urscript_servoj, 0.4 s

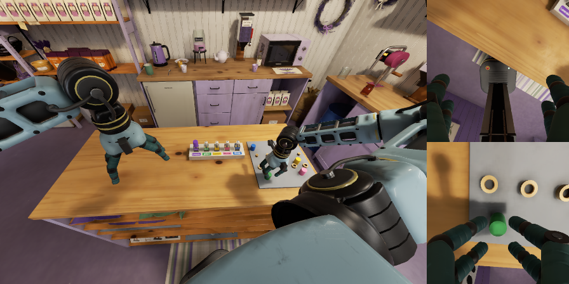R joints 35 110 -74 124 -98 50 -46, 260 -447 67, 0 -1 -100, -40 -92 1, 24, tips 19 -20 132, 19 21 132, -19 21 131, -19 -21 131. L joints 104 18 -86 96 -76 97 -11, 409 8 313, 0 0 -100, 0 -100 0, 112, tips 19 66 131, 19 -66 131, -19 -66 131, -19 66 131. Torso joints 833. Head -33 47. Camera 111 -37 636, 57 -37 -73, -54 -84 0
servoj([0.6063, 1.9135, -1.2942, 2.1676, -1.7054, 0.8771, -0.8073]) # right
rq_move(199) # right
set_thumb([0.019, -0.020, 0.132]) # right
set_index([0.019, 0.021, 0.132]) # right
set_middle([-0.019, 0.021, 0.131]) # right
set_ring([-0.019, -0.021, 0.131]) # right
servoj([1.8114, 0.3109, -1.5020, 1.6743, -1.3267, 1.6911, -0.1849]) # left
rq_move(0) # left
set_thumb([0.019, 0.066, 0.131]) # left
set_index([0.019, -0.066, 0.131]) # left
set_middle([-0.019, -0.066, 0.131]) # left
set_ring([-0.019, 0.066, 0.131]) # left
set_torso([0.833])
set_head([-0.5748, 0.8213])

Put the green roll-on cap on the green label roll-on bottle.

servoj([0.5798, 1.8560, -1.3232, 2.1167, -1.7384, 0.8346, -0.7908]) # right
rq_move(249) # right
set_thumb([0.019, -0.008, 0.131]) # right
set_index([0.019, 0.009, 0.131]) # right
set_middle([-0.019, 0.011, 0.131]) # right
set_ring([-0.019, -0.009, 0.131]) # right
